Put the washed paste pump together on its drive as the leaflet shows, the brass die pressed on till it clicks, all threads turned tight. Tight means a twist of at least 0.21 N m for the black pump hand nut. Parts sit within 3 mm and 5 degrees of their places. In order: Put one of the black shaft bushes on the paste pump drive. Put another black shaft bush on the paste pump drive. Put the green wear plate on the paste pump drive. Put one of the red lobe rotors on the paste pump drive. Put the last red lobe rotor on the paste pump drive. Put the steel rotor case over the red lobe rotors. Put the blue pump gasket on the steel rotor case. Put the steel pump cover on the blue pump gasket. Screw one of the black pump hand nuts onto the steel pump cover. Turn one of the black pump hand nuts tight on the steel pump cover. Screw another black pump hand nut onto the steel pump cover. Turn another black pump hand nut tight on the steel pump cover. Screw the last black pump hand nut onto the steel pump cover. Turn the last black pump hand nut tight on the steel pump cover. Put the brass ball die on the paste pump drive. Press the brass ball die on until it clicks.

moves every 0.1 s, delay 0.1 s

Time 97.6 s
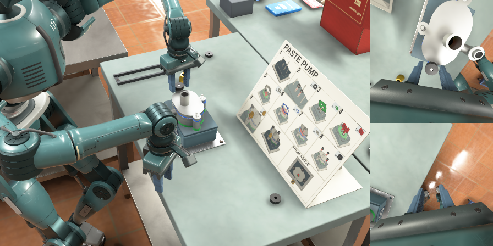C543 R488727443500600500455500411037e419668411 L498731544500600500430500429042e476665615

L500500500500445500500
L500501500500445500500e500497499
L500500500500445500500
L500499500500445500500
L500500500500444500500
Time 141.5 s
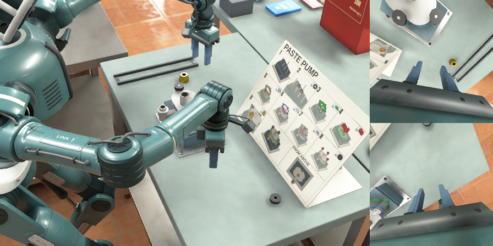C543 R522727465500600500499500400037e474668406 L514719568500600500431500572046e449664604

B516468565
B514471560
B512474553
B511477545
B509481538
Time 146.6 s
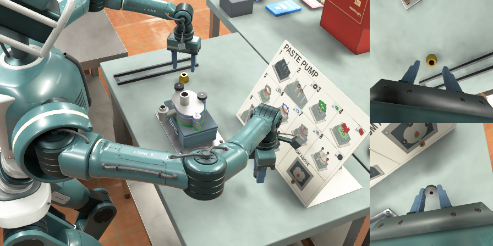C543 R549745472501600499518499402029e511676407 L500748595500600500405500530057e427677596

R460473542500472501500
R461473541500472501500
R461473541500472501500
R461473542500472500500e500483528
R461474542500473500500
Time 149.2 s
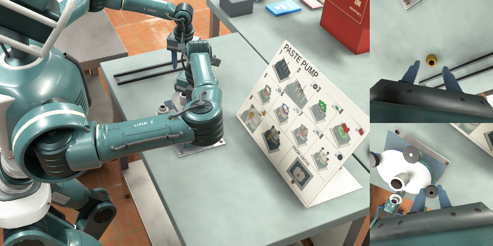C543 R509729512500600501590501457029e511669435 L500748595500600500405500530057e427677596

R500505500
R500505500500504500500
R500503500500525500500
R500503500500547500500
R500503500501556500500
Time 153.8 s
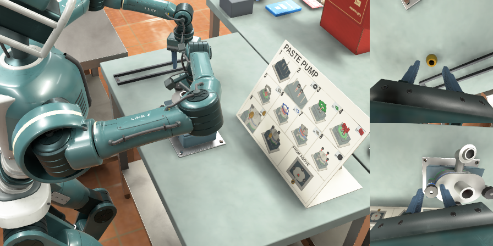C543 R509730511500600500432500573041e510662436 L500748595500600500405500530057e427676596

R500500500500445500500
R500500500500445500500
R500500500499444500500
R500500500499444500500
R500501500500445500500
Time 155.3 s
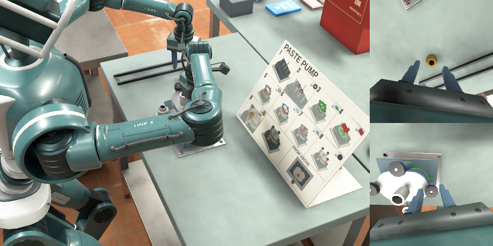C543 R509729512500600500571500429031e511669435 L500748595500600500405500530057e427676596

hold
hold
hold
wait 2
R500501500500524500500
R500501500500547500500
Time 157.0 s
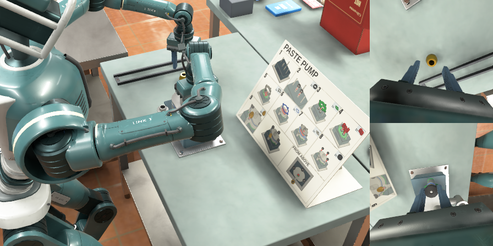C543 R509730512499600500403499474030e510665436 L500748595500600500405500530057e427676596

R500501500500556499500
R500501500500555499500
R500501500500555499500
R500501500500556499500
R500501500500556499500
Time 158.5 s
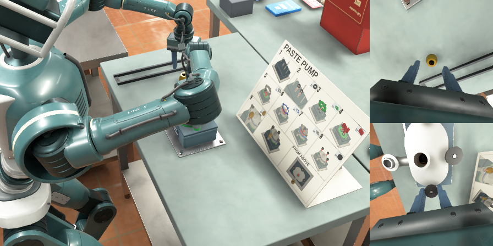C543 R509730512500600500589500546030e508656438 L500748595500600500405500530057e427676596

hold
hold
R500501500500499500512
hold
R500500500
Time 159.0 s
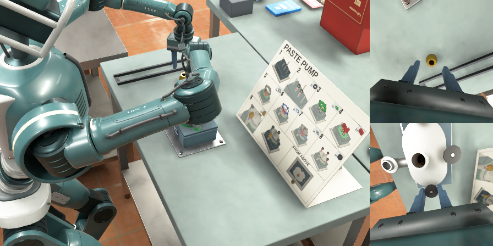C543 R509730512500600500589500545035e508656438 L500748595500600500405500530057e427676596

hold
R500499500500496500500
R500499500500477500500
R500500500500456500500
R500501500500447500500
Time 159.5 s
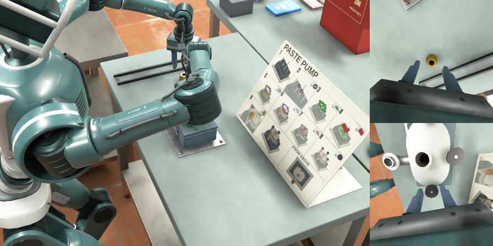C543 R509730512500600500576500566042e508657437 L500748595500600500405500530057e427676596

R500500500500445500500
R500500500500444500500
R500500500500445500500
R500500500500445500500
R500500500500445500500
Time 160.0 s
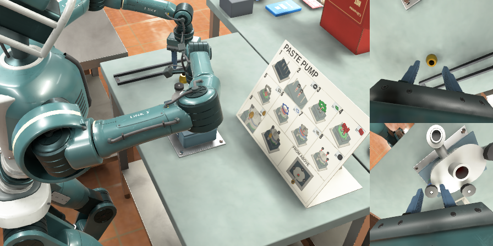C543 R509730511500600500492500600042e509661436 L500748595500600500405500530057e427676596

R501500500500445500500
R500500500500444500500
R500500500500444500500e500501501
R500500500500445500500
R500500500500445500500
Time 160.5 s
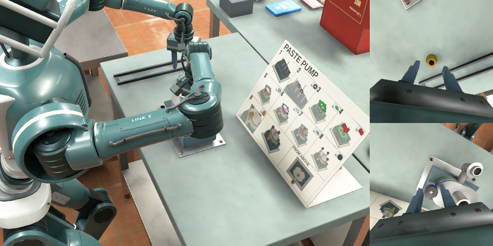C543 R509730512500600500406500533042e510664436 L500748595500600500405500530057e427676596

R500500500500445500500
R500500500500445500500
R500501500500445500500
R500500500500444500500
R500500500499444500500
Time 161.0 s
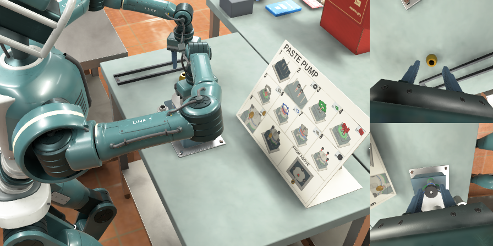C543 R509730512500600500424500435042e511667435 L500748595500600500405500530057e427676596

R500500500499445500500
R500500501500445500500e500500500
R500500500500445500500
R500500500500445500500
R500500500499444500500
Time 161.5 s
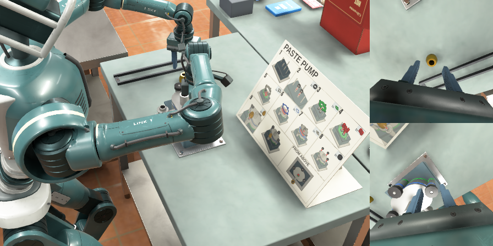C543 R509730512500600500518500402042e511668435 L500748595500600500405500530057e427676596

R500500500499448500460
R500500500500468500460
R500500500500489500461
hold
hold
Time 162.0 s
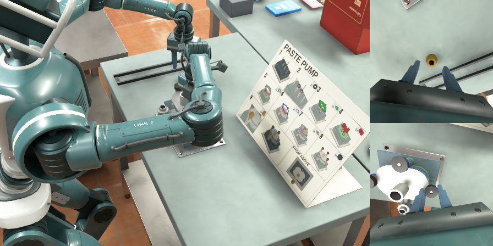C543 R509730512500600500571500429030e511669435 L500748595500600500405500530057e427676596

hold
R500500500500523500500
R500500500500547500500
R500500500500555500500
R500500500501555500500e499493501
R500500500501555500500
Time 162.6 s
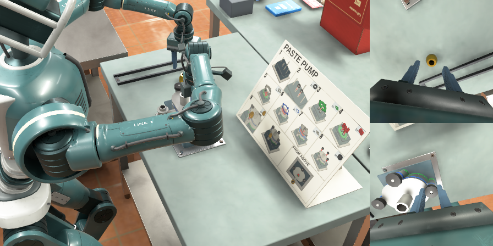C543 R509730512500600500523500403030e511669436 L500748595500600500405500530057e427676596

R500500500501555500500
R500500500501555499500
R500500500501555499500
R500500500501555499500
R500500500501556499500
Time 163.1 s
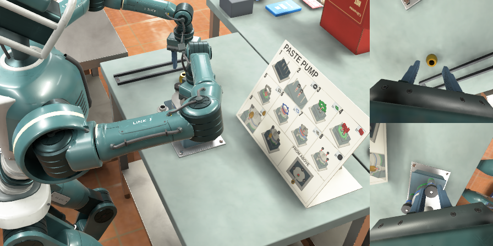C543 R509730511499600500421499439030e510666436 L500748595500600500405500530057e427676596

R500500500501556499500
R500500500500555499500
R500500500500555499500
R500500500500555499500e499492501
R500500500500555499500
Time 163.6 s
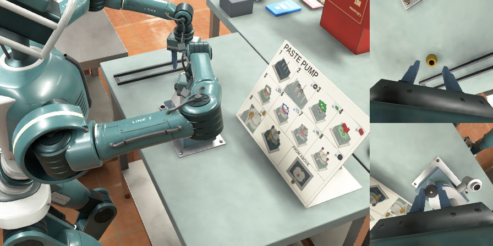C543 R509730512499600500404499528030e510665436 L500748595500600500405500530057e427676596

R500501500500556499500
R500500500500556499500
R500500500500555499500
R500500500500555500500
R500500500500555500500e498492502
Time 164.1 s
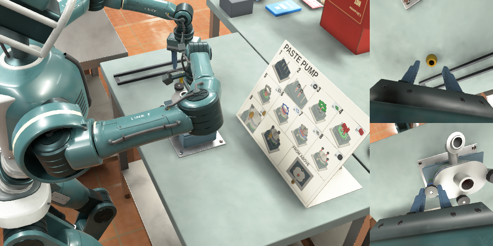C543 R509730512500600500486500599030e510661436 L500748595500600500405500530057e427676596

R500500500500555500500
R500500500500556500500
R500500500500556500500
R500500500500551500500
R500500500500532500500
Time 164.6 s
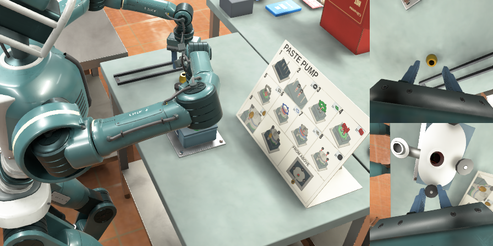C543 R509730512500600500572500569030e509658437 L500748595500600500405500530057e427676596

hold
R500500500500502500500
hold
hold
R500500500500500500512
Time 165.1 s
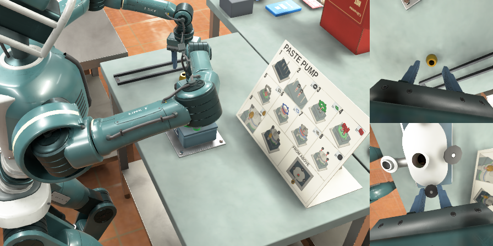C543 R509730512500600500589500546030e508657437 L500748595500600500405500530057e427676596

hold
hold
hold
R500500500500496500500
R500500500500476500500
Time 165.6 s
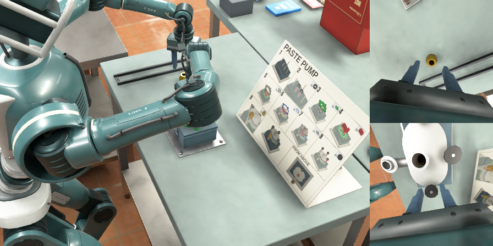C543 R509730512500600500589500546042e508657437 L500748595500600500405500530057e427676596

R500500500500456500500
R500501500500447500500
R500501500500445500500e501504499
R500500500500444500500
R500500500500445500500
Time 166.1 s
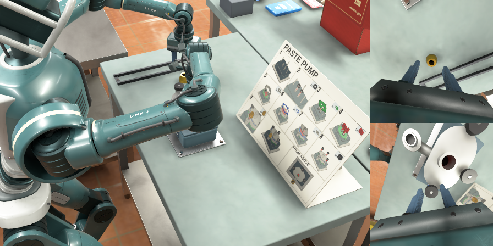C543 R509730512500600500522500597042e509660437 L500748595500600500405500530057e427676596

R500500500500445500500
R500500500500445500500
R500500500499445500500
R500500500500444500500
R500500500500444500500
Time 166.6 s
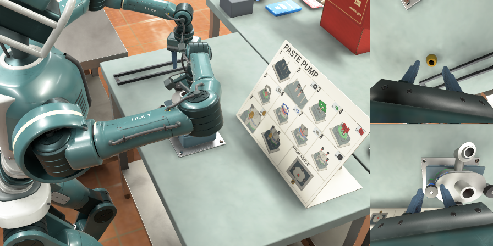C543 R509730512500600500434500576042e510663436 L500748595500600500405500530057e427676596

R500500499500445500500
R500500500500445500500e500500501
R500500500500445500500
R500500501500445500500
R500501500500445500500
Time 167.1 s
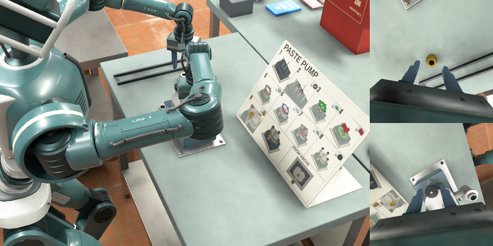C543 R509730512500600500402500481042e510665436 L500748595500600500405500530057e427676596

R500500500500444500500
R500500500499444500500
R500500500499445500500
R500500500500445500500
R500500500500445500500
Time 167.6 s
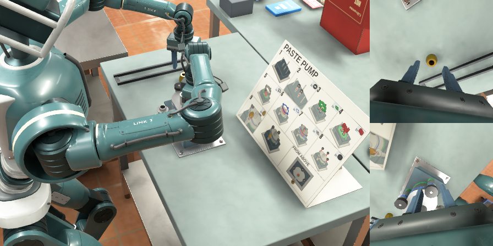C543 R509730512500600500478500403042e511668435 L500748595500600500405500530057e427676596

R500500500499445500500
R500500500499444500500
R500500500500448500460e500499500
R500500500500468500460
R500500500500489500460
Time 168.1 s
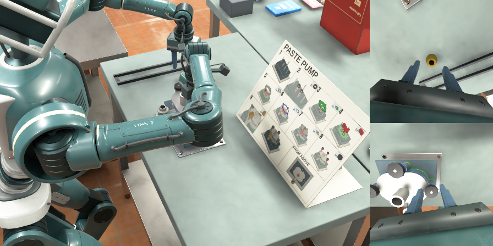C543 R509730511500600500564500423040e511669435 L500748595500600500405500530057e427676596

hold
R500500500500504500500
R500500500500524500500
R500500500500545500500
R500500500500555500500
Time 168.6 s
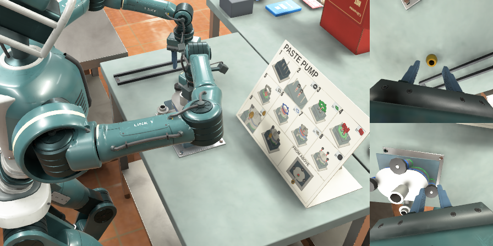C543 R509730512500600500560500420030e511669435 L500748595500600500405500530057e427676596

R500500500500557500500
R500500500501557500500
R500500500501557500500
R500500500501557500500e499493501
R500500500501557499500
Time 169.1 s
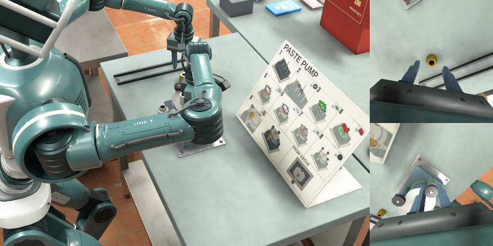C543 R509730511500600499450499413030e510667436 L500748595500600500405500530057e427676596

R500500500501557499500
R500500500501556499500
R500500500501556499500
R500500500500557499500
R500500500500557499500
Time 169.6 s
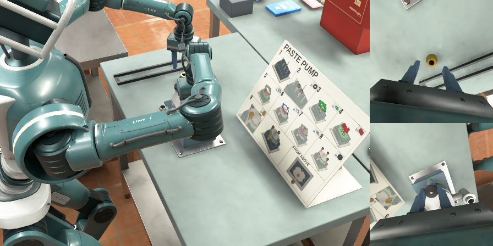C543 R509730512499600500400499502030e510665436 L500748595500600500405500530057e427676596

R500500500500557499500
R500500500500557499500
R500500500500557499500e499493501
R500500500500557499500
R500500500500555499500
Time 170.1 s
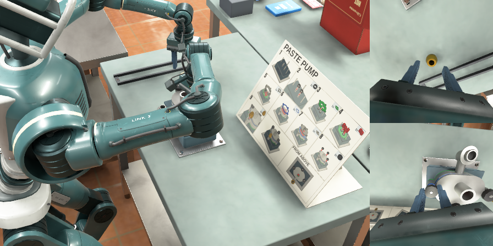C543 R509730512499600500445499583030e510663436 L500748595500600500405500530057e427676596

R500500500500547500500
R500500500500536500500
R500500500500520500500
R500500500500508500500
hold
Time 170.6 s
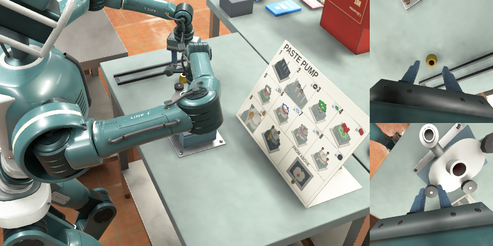C543 R509730512500600500515500599030e510661436 L500748595500600500405500530057e427676596

hold
R500500500500501500516
hold
hold
hold
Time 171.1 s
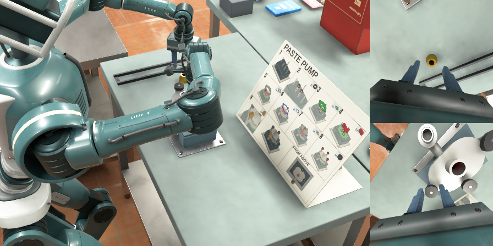C543 R509730512500600500516500599046e510661436 L500748595500600500405500530057e427676596

R500498500 L500502500
R500489500 L500510500
R501480497500501500500e498487495 L500518500500499501500
R507480481500503500500e500485480 L500522500
R515486462500506500500 L500521500
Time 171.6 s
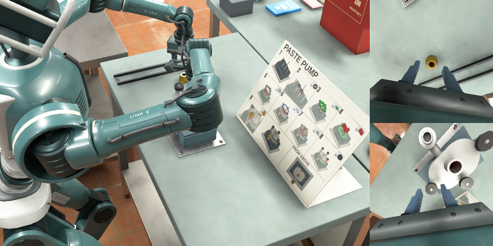C543 R510725510500600500518500598046e509657433 L500753595499600500404499529057e429679595

R520497449500508500500 L500519499
R521507444500509500500 L500516499
R520512445500509501500 L500510500
R519511449499509501500
R515509461499507500500
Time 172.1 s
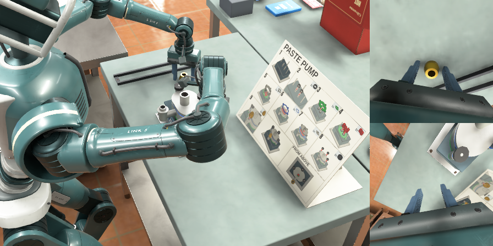C543 R521726482500600501533499594046e509659405 L500761595499600500404499529057e430682594

R510506475499504500500 L500502501500500500460
R505503488 L500502501500500500460
L500502501500500500460
L500502500500500500460
L500502500500500500461
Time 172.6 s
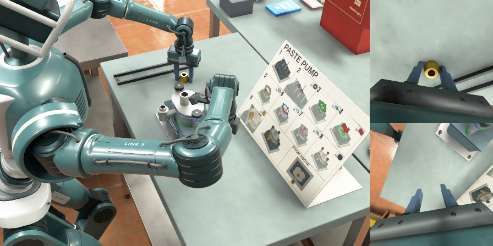C543 R525728472500600500538500593046e507660399 L500761595499600500404499529035e430682594

hold
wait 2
L500493498500501500500
L499482495500503500500
L497470484500507499500
L494465472500511500500
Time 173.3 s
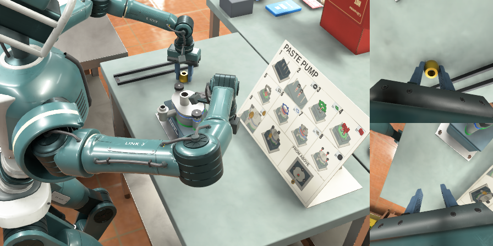C543 R525728473500600500538500593046e507660400 L500756593500600500405499532035e428678595

L492462464500514500500
L491460459500516500500
L490459457500518500500
L491459457500518501500
L491460457499517501500
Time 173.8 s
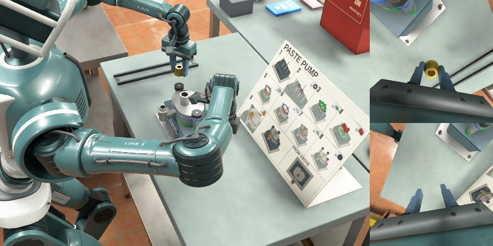C543 R525728473500600500538500593046e507660400 L496737574501600501417500555035e426671597

L491462456499518501500
L489473452500520500500
L488487447500521500500e515488489
L488500444500522500500
L489508444500523500500
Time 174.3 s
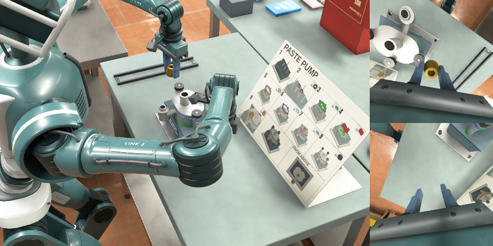C543 R525728473500600500538500593046e507660400 L490721549500600500442500581035e431663593

L489511448499521501500
L490510455499518500500
L493508466499514500500
L495506478500509500500
L498503489500504500500
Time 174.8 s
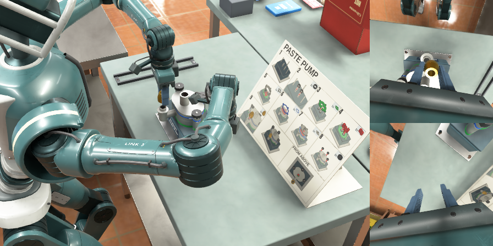C543 R525728473500600500538500593046e507660400 L485726522500600500476500597035e444664582

L499501497
hold
hold
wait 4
L500499501
hold
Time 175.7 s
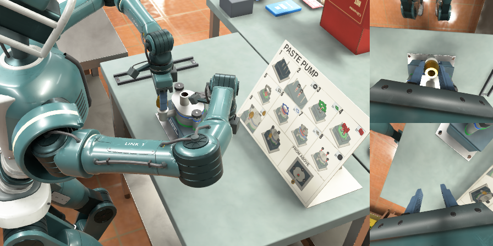C543 R525728473500600500538500593046e507660400 L485727520500600500478500598035e444664582

hold
hold
L501502500
L501505500500500501500
L501506500
L501506500
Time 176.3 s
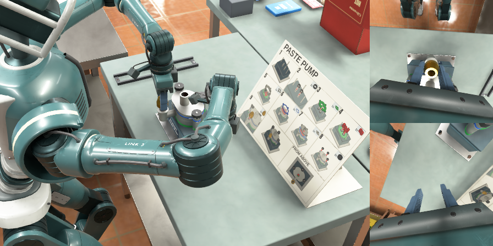C543 R525728473500600500538500593046e507660400 L485728520499600500478500597035e445665582

L500505500
L500504500
L500503500
L500503500
hold
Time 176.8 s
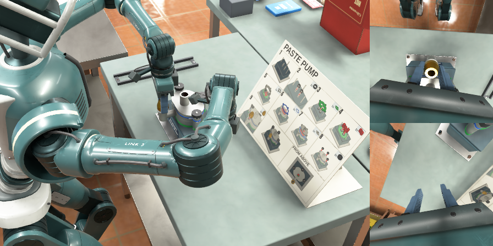C543 R525728473500600500538500593046e507660399 L485731520499600500478500598035e445666582

hold
hold
L500502500
L500505500500500500511
L500504500
hold
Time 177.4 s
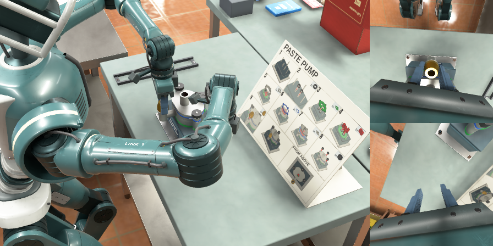C543 R525728473500600500538500593046e507660400 L485732520499600500478500598042e445667582

hold
L500498500
L500491500
L500482500
L499478500500500499500
